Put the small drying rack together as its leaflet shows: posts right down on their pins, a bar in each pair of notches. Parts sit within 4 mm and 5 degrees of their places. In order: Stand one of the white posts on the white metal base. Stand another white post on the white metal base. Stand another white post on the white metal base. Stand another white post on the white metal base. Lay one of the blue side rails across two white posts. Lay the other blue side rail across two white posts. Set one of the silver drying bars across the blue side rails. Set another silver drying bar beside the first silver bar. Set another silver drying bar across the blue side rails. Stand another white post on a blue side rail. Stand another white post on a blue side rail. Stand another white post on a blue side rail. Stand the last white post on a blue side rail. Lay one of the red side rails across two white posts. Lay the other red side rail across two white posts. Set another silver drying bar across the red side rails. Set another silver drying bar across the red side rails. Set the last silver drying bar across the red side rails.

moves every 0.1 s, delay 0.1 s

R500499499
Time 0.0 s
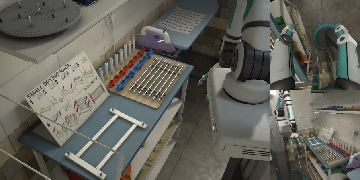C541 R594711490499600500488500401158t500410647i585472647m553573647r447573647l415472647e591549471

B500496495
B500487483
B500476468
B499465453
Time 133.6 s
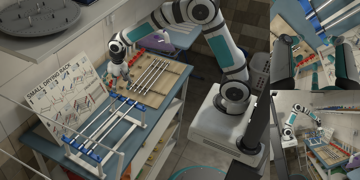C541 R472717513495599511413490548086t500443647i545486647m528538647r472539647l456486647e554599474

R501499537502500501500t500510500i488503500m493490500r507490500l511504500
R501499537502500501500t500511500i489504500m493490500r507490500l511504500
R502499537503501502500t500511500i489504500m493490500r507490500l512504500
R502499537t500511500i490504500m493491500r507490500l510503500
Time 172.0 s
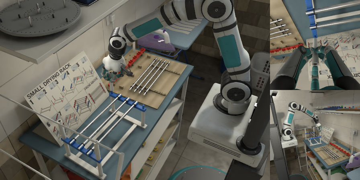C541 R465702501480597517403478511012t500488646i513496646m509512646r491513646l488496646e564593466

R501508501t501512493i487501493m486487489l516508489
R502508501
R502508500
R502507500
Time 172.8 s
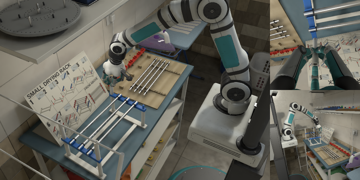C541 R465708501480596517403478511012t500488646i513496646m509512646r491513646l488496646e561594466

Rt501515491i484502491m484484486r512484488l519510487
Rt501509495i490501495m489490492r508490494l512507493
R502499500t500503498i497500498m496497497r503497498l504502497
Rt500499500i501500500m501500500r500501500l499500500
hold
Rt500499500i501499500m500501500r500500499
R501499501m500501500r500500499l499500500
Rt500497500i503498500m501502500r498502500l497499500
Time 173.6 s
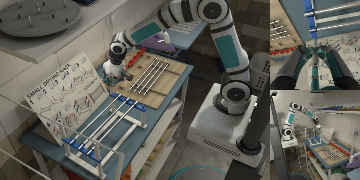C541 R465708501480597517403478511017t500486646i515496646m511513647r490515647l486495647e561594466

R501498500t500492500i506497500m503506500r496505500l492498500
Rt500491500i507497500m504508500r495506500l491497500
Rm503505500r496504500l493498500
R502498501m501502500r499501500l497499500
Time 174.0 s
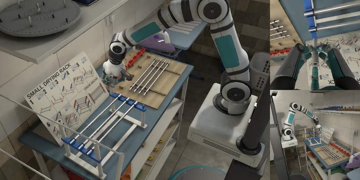C541 R465708501480597517403478511030t500478646i520493646m514519646r487519646l479493646e561594466

R502493501l499500500
R502487500
R501483500
R501481501
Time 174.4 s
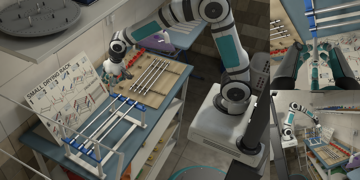C541 R465704501480596517403478511032t500476646i522492646m514520646r486519646l477493647e564593466

R504480503
R507479508501501500500
R517480520501502501500
R526483533501503501500
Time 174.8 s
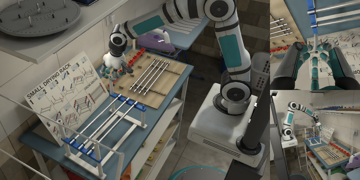C541 R467696504480596518403478512032t500476646i522492646m514520646r486519646l477493647e569591465

R531485539501504501500
R532489541501504500500
R528493544502504500500
R524497546502504500500
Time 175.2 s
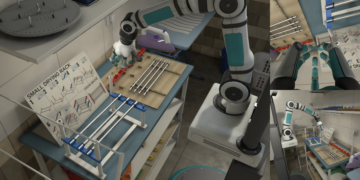C541 R480690521480596520404476517032t500476646i522492646m514520646r486519646l477493647e576589467

R520501548502504501500
R516505550502504501500
R512509551502503501500
R509511551502503501500
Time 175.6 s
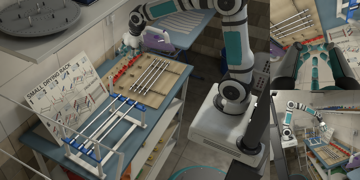C541 R488692543480595524406475521032t500476646i522492646m514520646r486519646l477493647e574591474

R506512550502503501500
R504514549502503501500
R503515549503503501500
R503515550503503501500
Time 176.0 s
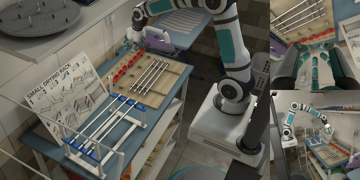C541 R490698565480594526407473525032t500476646i522492646m514520646r486519646l477493647e568596486

R502515549502503501500
R502515549502503502500
R502515549503503502500
R503515549503503501500
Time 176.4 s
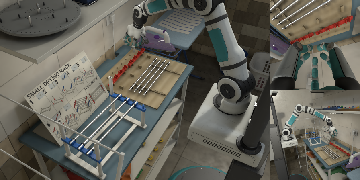C541 R491705587479593530409471528032t500476646i522492646m514520646r486519646l477493647e562605499

R502515549502503501500
R502515549502503502500
R502515549502503502500
R502514549503503501500
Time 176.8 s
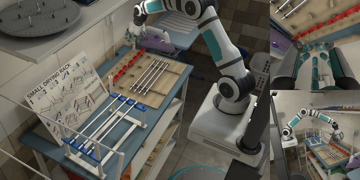C541 R491712609479592533411469532032t500476646i522492646m514520646r486519646l477493647e558619513

R501515549503503501500
R501516547502502502500
R501515543502502502500
R502514538502502501500
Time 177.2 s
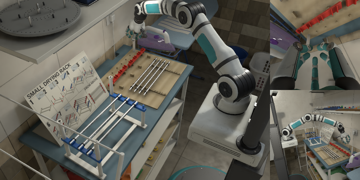C541 R492720631479591535412467534032t500476646i522492646m514520646r486519646l477493647e556638526

R501513530502502501500
R500513522
R500508512502501501500
R501503503
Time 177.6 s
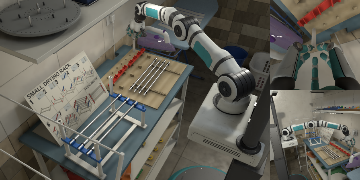C541 R492726644479590537413465536032t500476646i522492646m514520646r486519646l477493647e555657532

hold
hold
hold
hold
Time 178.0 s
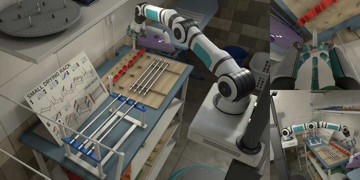C541 R492726644479590538414465536032t500476646i522492646m514520646r486519646l477493647e555656532

R500498498
R500498497
R500498497
hold
hold
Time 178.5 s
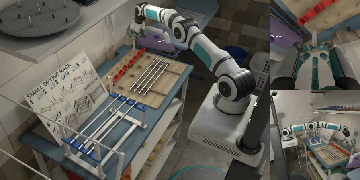C541 R492726644479590538414464536032t500476646i522492646m514520646r486519646l477493647e555655531

R501509499
R502519500
R502524500
R501523499t500501500i499501500m499499500r500499500l501501500
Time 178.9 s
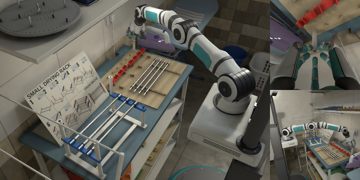C541 R492732644479590538414465536032t500476646i522492646m514520646r486519646l477493647e555659532

R500520498t500504500i496502500m498496500r502496500l505502500
R500514498
R501506499t500504500i496501500m497496500r503496500l505501500
Rt500504500i496501500m497496500r503496500l505501500
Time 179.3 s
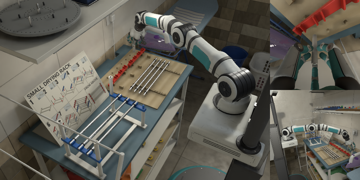C541 R492740644479590538414465536025t500480646i519494646m513517646r488516646l481494647e554663533

R501499498t500504500i496501500m497496500r503496500l505501500
Rt500504500i496501500m497496500r503496500l505502500
Rt500504500i495501500m497496500r503496500l505502500
Rt500501500i499500500m499499500r501499500l502501500
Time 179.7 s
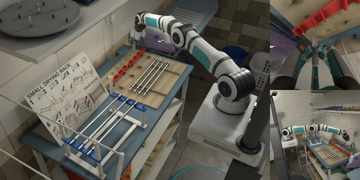C541 R492740644479590538414465536017t500484647i516495647m510513647r490513647l485495647e554663533

R501498499t500506496i491503495m494492494r506492494l510503494
R501492499t500512492i483506488m489485487r512484487l518506487
R501485498t500517490i477508484m485480483r515480483l523508483
R501479496t500515491i478507485m486481485r513481485
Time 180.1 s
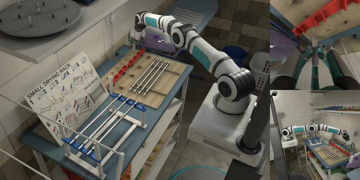C541 R492738644479590538414465536013t500485645i514496646m509512646r492512646l488495646e555661532

R501478492500500500500
R501481482m488481486r512483487l521509485
R502485472499499499500
R503487467
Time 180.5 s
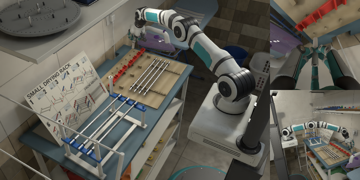C541 R492731639479590538414465536012t500486645i514496646m508512645r492511645l488495646e555645528

R504488460498500499500
R504487451
R505487446498500499500
R505488445
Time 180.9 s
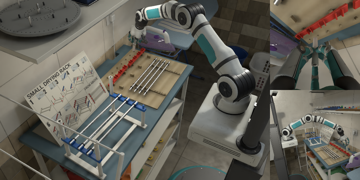C541 R494725620480591536413466536012t500486645i514496646m508511645r492511645l488495646e557624517

R504489446497500498500
R504489447i478506485l520510485
R505488447497499499500
R505488446497499499500
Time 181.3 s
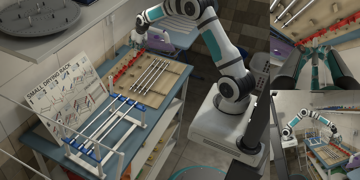C541 R495721596481592534412469537012t500486645i514496646m508511645r492511645l488495646e561609503

R505488446
R504489447498500498500
R504489447497500498500
R504489447
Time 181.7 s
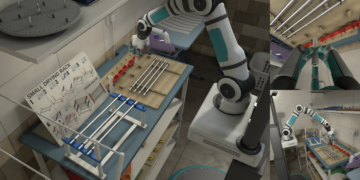C541 R497716573483593532412471537012t500486645i514496646m508511645r492511645l488496646e566599489

R505488447498499499500t500515491m489481486r511483488
R505488447497499499500
R505489447497500499500
R504489447498500498500
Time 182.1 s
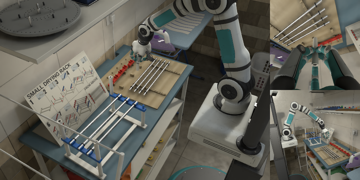C541 R499711549483594529411473537012t500486646i514496646m509511646r492511645l488496646e573591476

R504489447498500498500
R504489447497500499500
R505489448497499499500
R505490448497499499500
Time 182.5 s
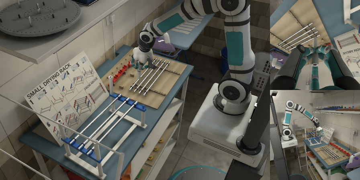C541 R500707525485595527411475538012t500486646i514496646m509511646r492511645l488496646e582587465

R504490447i477506485r510483488
R504490447498500499500
R504490447497500499500
R504490447497500499500
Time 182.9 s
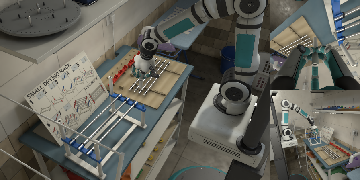C541 R502703502486596525410477538012t500486646i514495646m509511645r492511645l488496646e592586458

R504491449497499499500
R504493452497499499500
R503497461
R502501471498500499500
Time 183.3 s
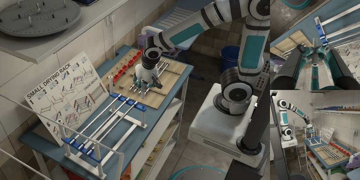C541 R504700480487597522410479537012t500486646i514495646m509511645r492511645l488496646e598586456

R501501484
hold
hold
hold
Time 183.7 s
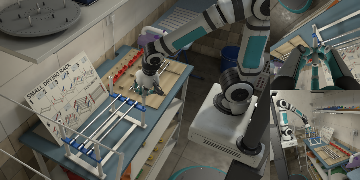C541 R504700474488597521410480538012t500486646i514495646m509511645r492511645l488496646e598586456

hold
R500500501
R501500502
R501500503
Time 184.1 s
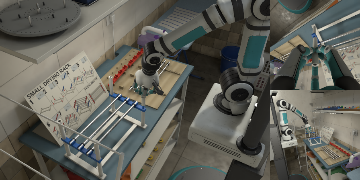C541 R504700474488597520409481538012t500486646i514495646m509511645r492511645l488496646e598586456

hold
R501499501
Rt501515490i477506484m489481486r509483488
hold
R501501502501500500500
R502502503502500501500
